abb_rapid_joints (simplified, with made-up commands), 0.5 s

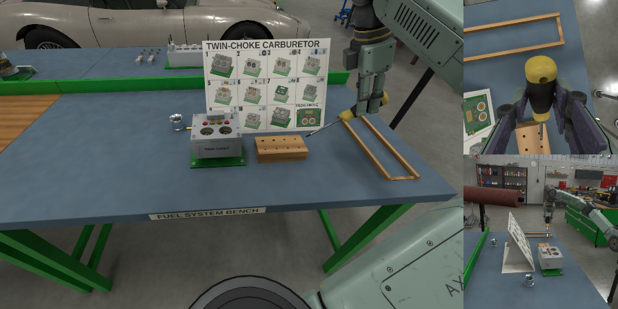R joints 61 117 -74 83 97 -114 -74, 730 -202 1064, 4 -33 -94, -99 -11 0, 32. Torso joints 585. Base. Head 13 45. Camera 236 18 1317, 69 15 -70, 22 -98 0
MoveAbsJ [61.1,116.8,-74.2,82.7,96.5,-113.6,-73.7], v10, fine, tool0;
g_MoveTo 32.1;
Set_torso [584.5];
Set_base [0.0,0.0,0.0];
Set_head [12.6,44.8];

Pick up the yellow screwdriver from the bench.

MoveAbsJ [63.5,119.8,-66.8,105.6,86.8,-108.7,-84.2], v200, fine, tool0;
g_MoveTo 21.7;
